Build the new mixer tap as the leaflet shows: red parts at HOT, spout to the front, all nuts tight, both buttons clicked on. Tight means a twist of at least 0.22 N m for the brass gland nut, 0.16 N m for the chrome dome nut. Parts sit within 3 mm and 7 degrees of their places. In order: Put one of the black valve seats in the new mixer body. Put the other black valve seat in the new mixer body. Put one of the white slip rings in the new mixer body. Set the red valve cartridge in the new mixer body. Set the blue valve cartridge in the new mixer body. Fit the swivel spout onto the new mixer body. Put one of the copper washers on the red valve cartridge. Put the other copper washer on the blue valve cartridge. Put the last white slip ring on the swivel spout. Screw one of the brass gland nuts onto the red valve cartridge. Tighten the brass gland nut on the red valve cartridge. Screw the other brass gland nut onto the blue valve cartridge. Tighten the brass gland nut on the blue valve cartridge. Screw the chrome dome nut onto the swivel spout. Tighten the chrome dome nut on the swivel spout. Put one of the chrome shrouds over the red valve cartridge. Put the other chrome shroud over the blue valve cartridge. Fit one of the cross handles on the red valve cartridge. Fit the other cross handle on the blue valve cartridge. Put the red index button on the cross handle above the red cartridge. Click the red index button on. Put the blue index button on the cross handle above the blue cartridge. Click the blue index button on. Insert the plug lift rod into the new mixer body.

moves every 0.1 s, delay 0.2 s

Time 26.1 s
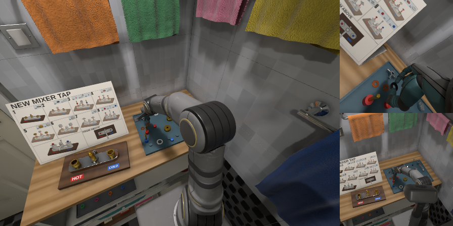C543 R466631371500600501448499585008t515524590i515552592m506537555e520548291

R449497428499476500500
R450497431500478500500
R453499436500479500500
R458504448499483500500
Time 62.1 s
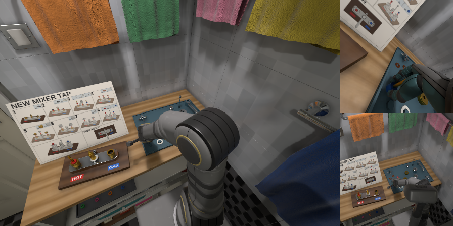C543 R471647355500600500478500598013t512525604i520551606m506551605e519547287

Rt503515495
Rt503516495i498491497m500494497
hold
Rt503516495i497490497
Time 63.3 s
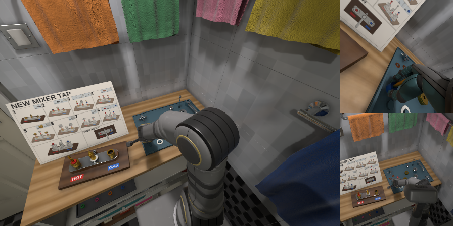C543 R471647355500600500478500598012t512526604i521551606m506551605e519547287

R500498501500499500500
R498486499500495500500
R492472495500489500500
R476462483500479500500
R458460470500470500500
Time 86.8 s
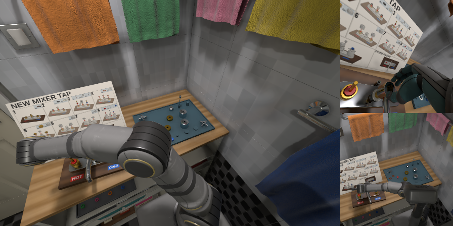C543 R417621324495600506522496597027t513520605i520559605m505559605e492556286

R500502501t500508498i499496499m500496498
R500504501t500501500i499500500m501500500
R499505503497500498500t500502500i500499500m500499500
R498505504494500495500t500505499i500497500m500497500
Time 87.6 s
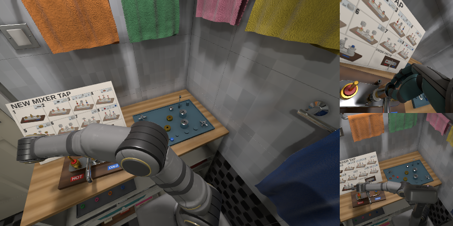C543 R417623325499600501522499598007t513531603i519551604m505550603e489558288

R500519499499504499500t499492502i500503501m500504502
Ri500503502m500505503
Ri500503502m500506503
R500500501500500500500t499489503m500505503
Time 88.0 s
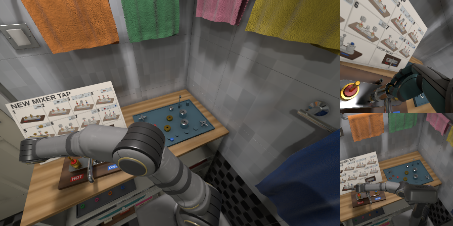C543 R416625326500600501525499597006t513533602i520552604m505550603e488559288

Rt499487504i501502501m500505503
R500499502t499488503
Rt499491502i500500499
Rt500496501m501503501
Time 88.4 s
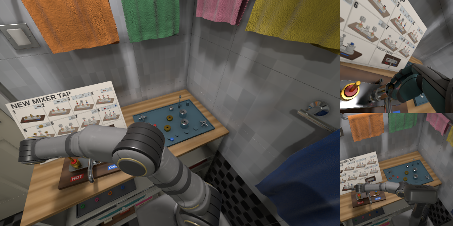C543 R416625326499600501525499597016t513526604i520555606m505554606e488559288

R501502501t500503499i500499499
R501506501t501505499m501503500
R501510501
R500513501
R500515502t500502500m500502501
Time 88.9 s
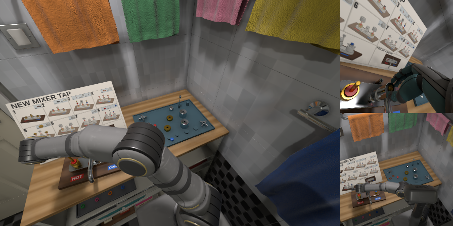C543 R416625326499600502525499597019t512523605i520554605m506554606e488559288

R500516501t500503499
R501515501m500501501
R501514501t501504499
R501513501
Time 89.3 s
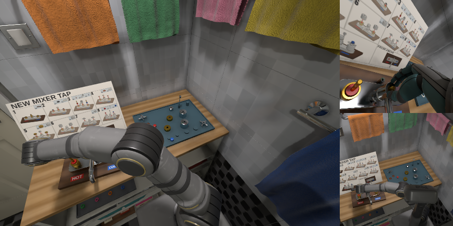C543 R416628326499600502525499597019t512523605i520554605m506555605e487559289

R501513501m499500502
Rt501505499
Rm499500503
R501513501499500499500t502506499
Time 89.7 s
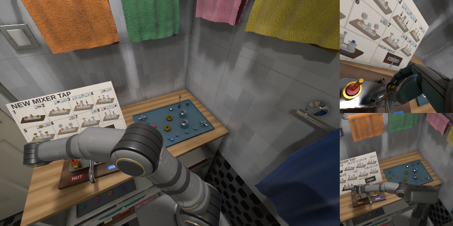C543 R416629326499600502525498597019t512523604i520554605m506555604e487560289

Rt502507499
Rt502505499i500503500m500503503
R501511500t502500500i500507500m500508503
R501508500t502499500m499510503
R502500500m499511504
R502489501t502497500m499512504
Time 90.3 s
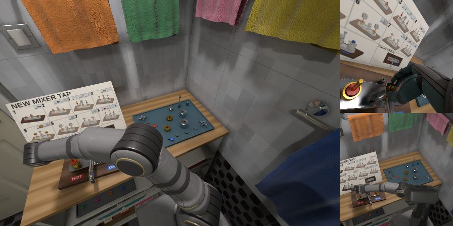C543 R416629326499600502525498597022t512522604i520558605m505555604e486560289

R502477501t502496500m500512504
R501467501t501496500m501502500
R501471501t499498500m501496498
Rm500495497
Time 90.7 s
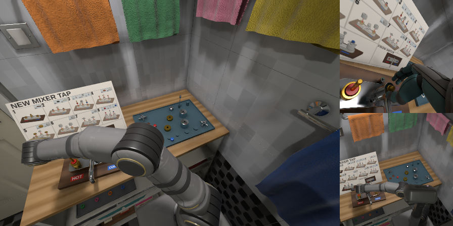C543 R417625326500600501525499597031t514520604i520561605m505566608e489558288

R501493501
Rm500498499
hold
hold
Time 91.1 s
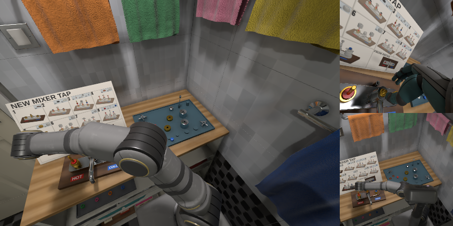C543 R417619326500600501525499597030t513518604i520561605m505561605e489558288

R506501494500493500500t500503500i500496500m500497500
R513502486499486500500t500504500i500495500m500496500
R523504474499476500500m500496500
R530505467499470500500t500504500i500495500m500496500
R532507465499467500500i500495500m500496500
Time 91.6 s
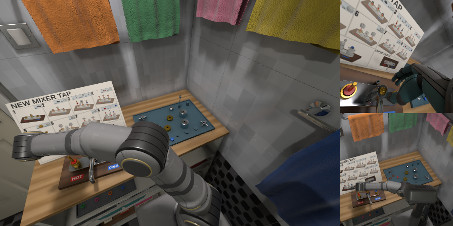C543 R418620324500600501520499598025t513520604i520558605m505558605e492556287

R530507467499469500500t500503500i500495500m500496500
R525507472499473499500t499503500i499495500m500496500
R521507478499479499500t499504500i499495500m500496500
R514507485500486499500t500504500m500496500
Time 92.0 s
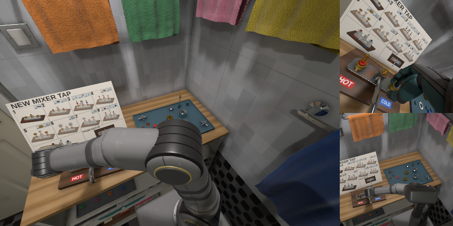C543 R428622312499600500482500598015t513524604i520552605m505553605e511547279

R509508491500492500500t500504500i500498500m500496500
R505510495t500501500m500501500
R502513498t500504499i500498499m500498499
R501515500t500501500i501500500m500499500
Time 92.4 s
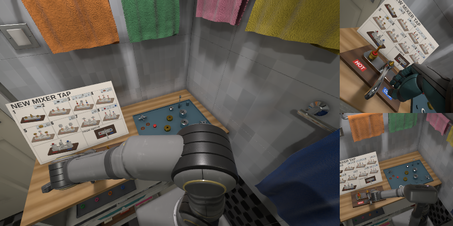C543 R432624307500600500467500594007t513528604i520548605m505549605e516546277

R500516501t500502500i500499500m500499500
R500515501t500505498i499498499m500498499
R500513501t501509497i499495498m500496498
R499509500t500499500i500501500m500500501
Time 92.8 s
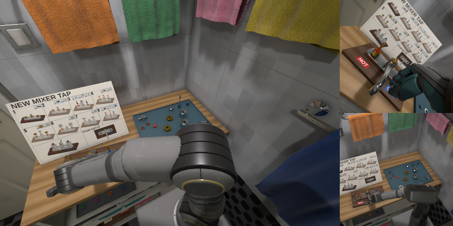C543 R433629307500600500466500594004t513531604i520547605m505548605e514547277

R498505500t500501500i500500501m500500501
R497502500t500504499i500498500m500499500
R497501500t501507498i499496499m500497498
R497500500t500496502i500503501m500502501
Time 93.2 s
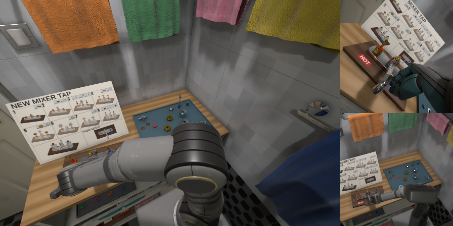C543 R432632306500600500466500594000t513534603i520546605m505546605e512547278

R497500500
R496500499i501503500
R496500499
R496500499
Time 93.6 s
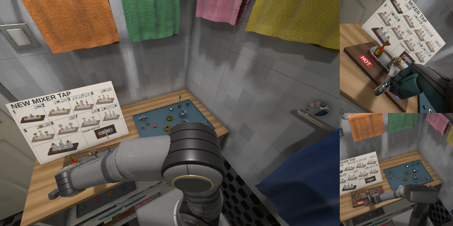C543 R431632306500600500466500594002t513533604i520547606m505547605e511547278

hold
R498499500
Ri500501501
hold
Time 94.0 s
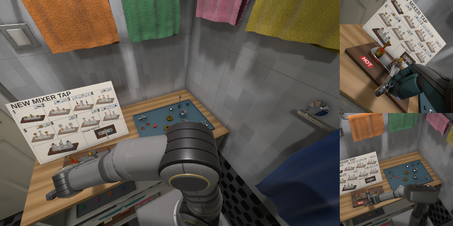C543 R430632306500600500466500594003t513531605i520547605m505548606e510547279

hold
hold
R505495503t500496500i500505500m500504500
R510489504i500506500
R511479504i500506500
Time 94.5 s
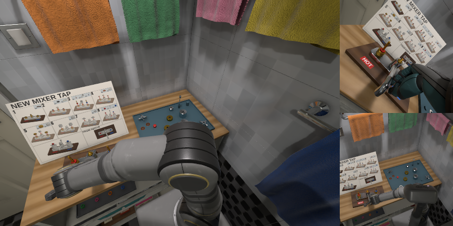C543 R430632306500600500466500594004t513531605i520548606m505548606e510547279

R507472503i500501500
R503469502t500499500
R501472502
R501481501
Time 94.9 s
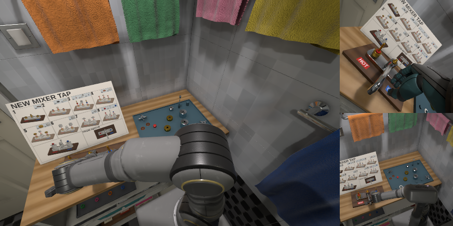C543 R432626306500600500466500594012t513528605i520553605m505552606e515546277

hold
R500496501
hold
hold
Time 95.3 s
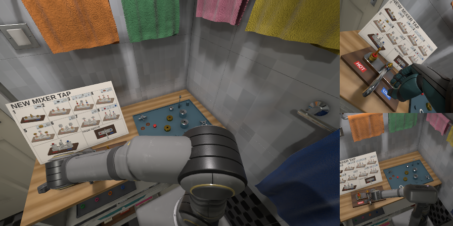C543 R432620306500600500466500594012t513527605i520552605m505552606e518546276

R501500501
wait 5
Rt500499500i500501500
Rt500492501i500509502m499494495
Rt499479502i498523502m499485481
Rt500469500i497531500m500485467
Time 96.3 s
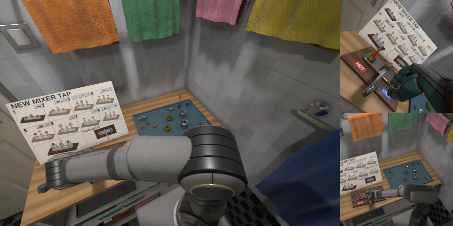C543 R432620307500600500466500594013t513527605i520553606m505552605e518546276

Rt500470497i494527496m501494467
Ri495516496m501498479
Ri496507498m500499491
Rm500499495
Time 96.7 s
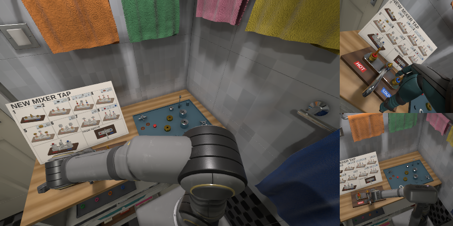C543 R432620307500600500466500594056t512493604i515587605m505537568e518546276

Rm500501497
Rm500501498
hold
hold
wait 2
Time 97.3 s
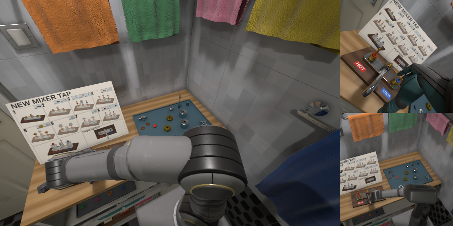C543 R432620307500600500466500594060t512490603i513588604m505536563e518546276

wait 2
R513503512500499500500t501509500i500494501
R526506524500497500500t501513496i500489496
R541510542500496500500t500516489i500488492
R548513554500495500500t500513488i500491488
R547515566500494500500t500511491i500491489
R542517573500494500500t500509496i500490494
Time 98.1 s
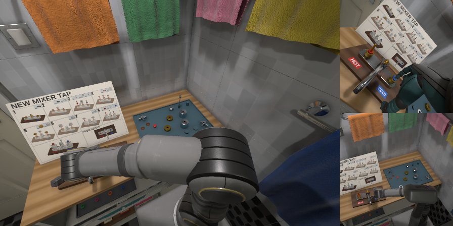C543 R438621312500600500464500593041t513503600i513575603m505536563e522546274

R535517578500494500500t500502498i500497497
R529517581500494500500t500503499i500498499
R524517584500494500500t500500499i500498499
R522517584501494500500t500503500i501495499m500500498
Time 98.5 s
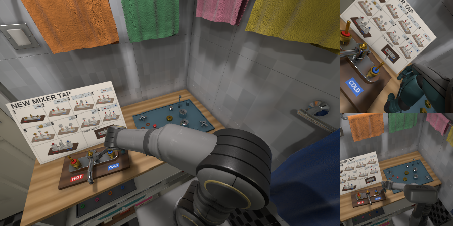C543 R452627334500600499458501591024t513514591i513565592m505536563e525546274

R520520582501495500500t500501500i500499500m500500499
R518523575502495500500i500498500
R514529559501496500500t500499500i500500501m500500501
R508533541501496500500i500498500
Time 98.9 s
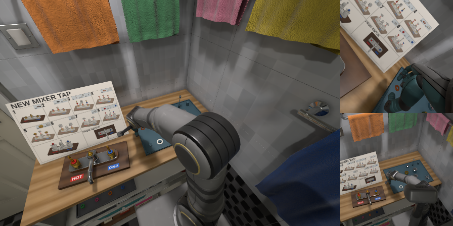C543 R460633363500600499451501587022t513516590i514563591m505537562e514548289

R504530524t500503500i500496499m500500499
R501523515t500501500i500501500m500500501
R500513508i500502500m500500501
Rm500500501
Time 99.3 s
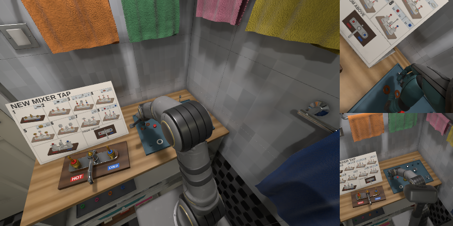C543 R462643377501600499448501585020t513516590i514560591m505537562e510552300

R500502501
hold
hold
hold
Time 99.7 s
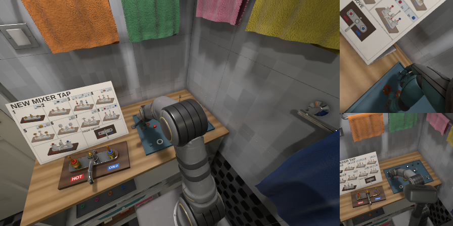C543 R462645378500600500448500585021t513516590i514563591m505536563e510553302

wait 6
R500500500
hold
hold
R500509501
R500517501
R500522501
R500519500
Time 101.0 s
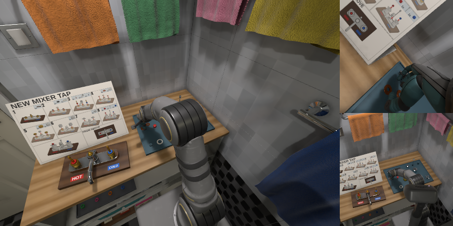C543 R462647378500600500448500585021t513516590i514563591m505536563e509554303

hold
R500505500
hold
hold
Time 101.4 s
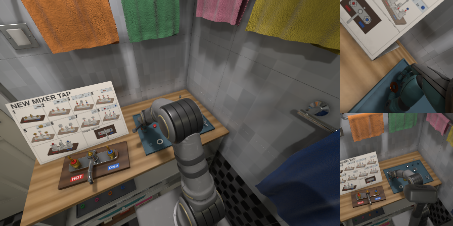C543 R462652378500600500448500585021t513516590i514563591m505536563e509555305

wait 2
Rt501505500i500496500
hold
Ri501496500
Ri500496501
Rt500501500i500496501
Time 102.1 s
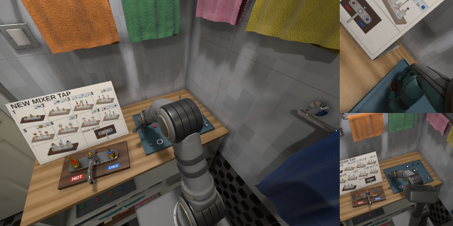C543 R462652378500600500448500585016t514520590i514560591m505536563e509555305

Rt500502500i500496500
Rt500503500i500495500
Ri501495500
Ri500498500
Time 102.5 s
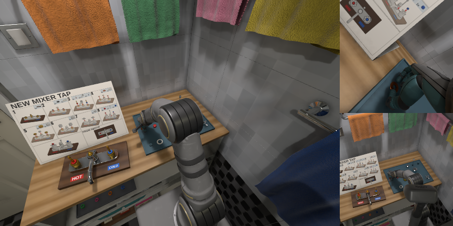C543 R462652378500600500448500585011t514522590i514555591m505536563e509555305

Rt500501499m500500499
Rt500503498i500497498m500500497
hold
Rt501504499i501495499m500500497
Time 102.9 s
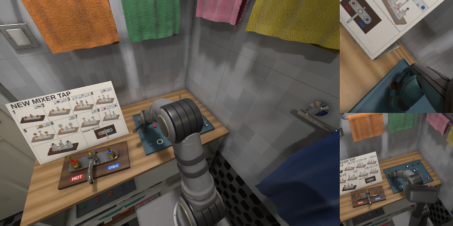C543 R462652378500600500448500585010t514522591i515554592m505536562e509555305

Rt500504499m500500497
hold
Ri501495498m500500497
hold
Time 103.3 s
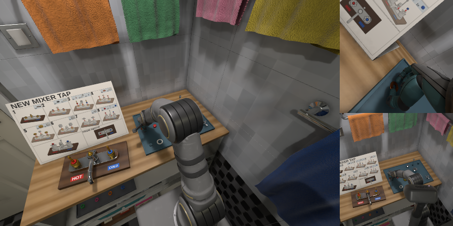C543 R462652378500600500448500585010t515523591i515554592m505536558e509555305

hold
R500497500m500501498
R500493500
R499478500500497500500
R496463496500494500500
R482455482500489500500
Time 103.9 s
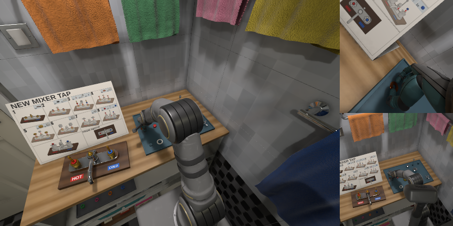C543 R462652378501600500448501585010t514523591i515554592m505537555e509555305

R466455465500486501500
R451462451500483500500
R443468443500482500500
R441474440500481500500
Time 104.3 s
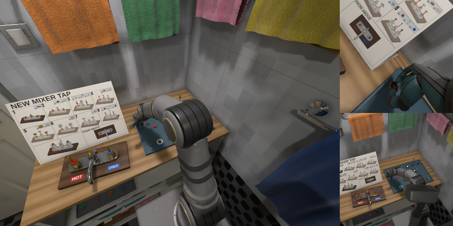C543 R456638372500600500438500579010t514523591i515554592m505538554e512550296

R440476439499481500500
R440477439499482500500
R439476439499482500500
R439476439500482501500
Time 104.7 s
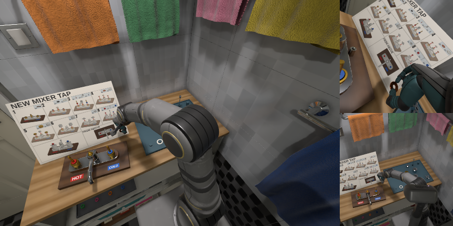C543 R437629353501600500423500564010t514523591i515554592m505538554e511549290

R440476439500481501500
R442478441500482501500
R444481446499483500500
R449489456499486500500
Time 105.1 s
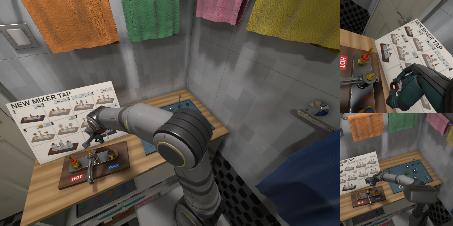C543 R418622333500600500412500547010t514523591i515554592m505538554e507549288

R457496469499490500500
R470505484500494501500
R482509497
R492508503
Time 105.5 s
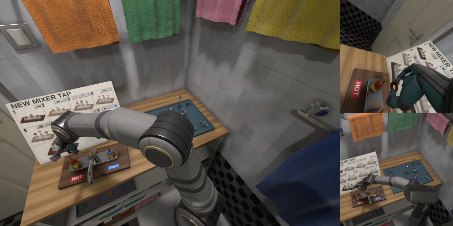C543 R402618319501600500406501534010t514523591i515554592m505538554e499553290

hold
hold
hold
R501500501
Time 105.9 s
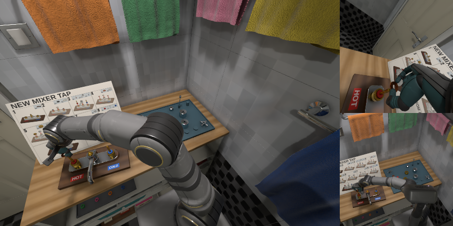C543 R398621318500600500405500532010t514523591i515554592m505538554e497554291

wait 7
R501506502
R501511502
R501515502
R501513502
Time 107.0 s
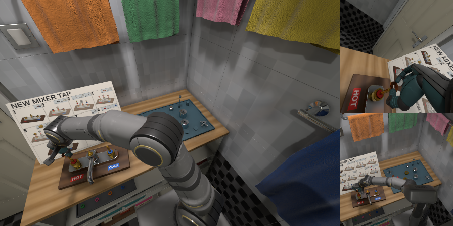C543 R398621319500600500405500532010t514523591i515554592m505538554e497554291

R501510501
hold
R500503501
R501503500
